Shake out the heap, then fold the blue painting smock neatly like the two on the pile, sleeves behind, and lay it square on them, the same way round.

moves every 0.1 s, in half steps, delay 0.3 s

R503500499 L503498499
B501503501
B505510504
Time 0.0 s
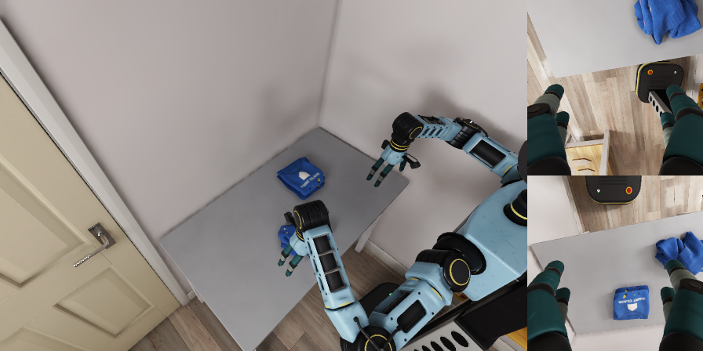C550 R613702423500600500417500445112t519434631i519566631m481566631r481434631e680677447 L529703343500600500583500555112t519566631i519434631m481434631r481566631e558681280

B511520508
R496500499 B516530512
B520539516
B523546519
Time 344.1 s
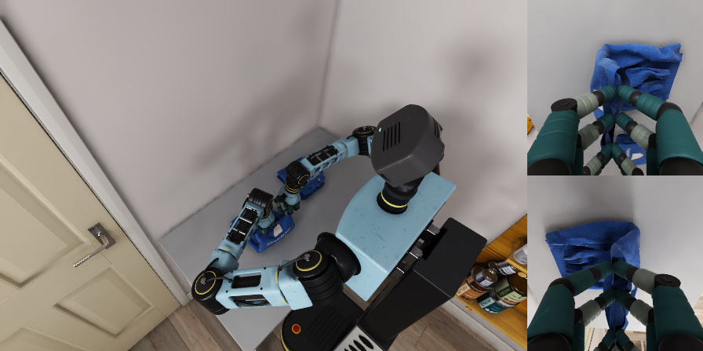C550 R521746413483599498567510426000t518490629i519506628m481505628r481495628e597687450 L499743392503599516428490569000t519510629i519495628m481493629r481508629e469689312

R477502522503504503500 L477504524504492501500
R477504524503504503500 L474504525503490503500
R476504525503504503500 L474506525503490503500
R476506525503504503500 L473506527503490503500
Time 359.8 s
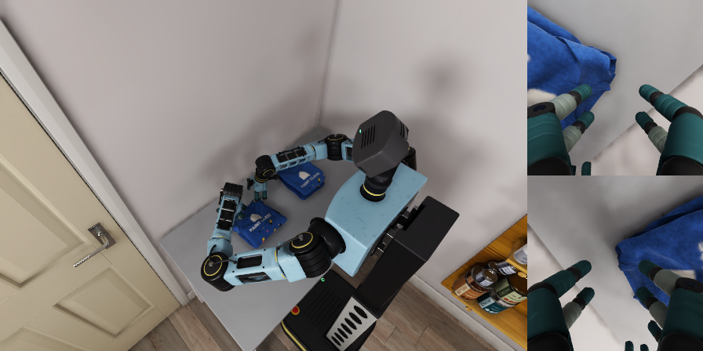C550 R489765447478597511532518407052t519466631i519534631m481534631r481466631e575707462 L464765421486596523402483513052t519535631i519466631m481466631r481534631e469708333

R515506495486538497500 L508506488497470486500
R515508493486538497500 L508506488497470486500
R515508495486538497500 L507506487497470486500
R513508494486538497500 L506508489496470488500
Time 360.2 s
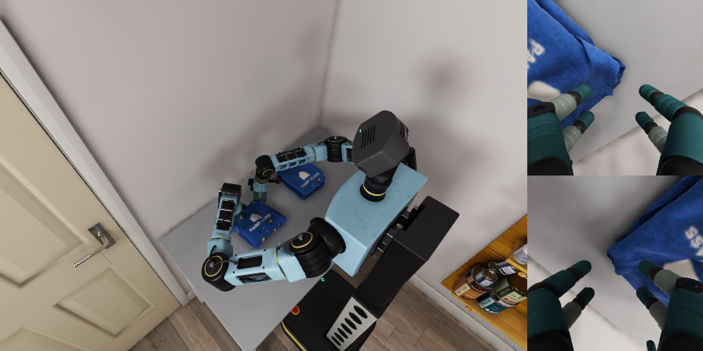C550 R491766446482598508511510401053t519466631i519534631m481534631r481466631e576709461 L465766420491598519400491496053t519535631i519466631m481466631r481534631e469709333

R513506494486538497500 L506508489497470486500
R515506495486538497500 L508508488497470486500
R515506493486538497500 L508506488498470487500
R515508493486538497500 L508506488498470489500
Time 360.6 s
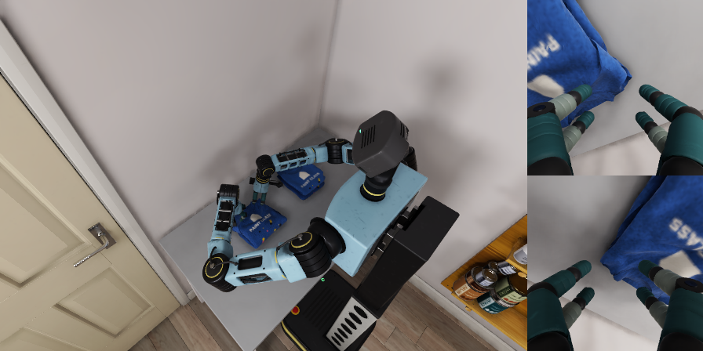C550 R493768445485599503489501401053t519466631i519534631m481534631r481466631e577711460 L466768418496599515402499479053t519535631i519466631m481466631r481534631e470710332

R513506492486538497500 L507506487496470488500
R513506494486538497500 L507506487497470486500
R515508495486536497500 L506506489497470486500
R515506495486536497500 L506506489498472487500
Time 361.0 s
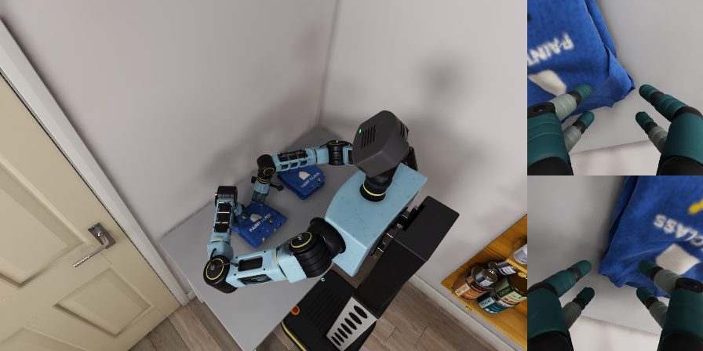C550 R496769444487599498467494406053t519466631i519534631m481534631r481466631e578714460 L467769416501599514408506462053t519535631i519466631m481466631r481534631e471711332

R515508495488534498500 L506506489498474489500
R512506496490530499500 L508506490498476489500
R510504495491526497500 L505504491497478490500
R510504495492522497500 L505504493498482493500
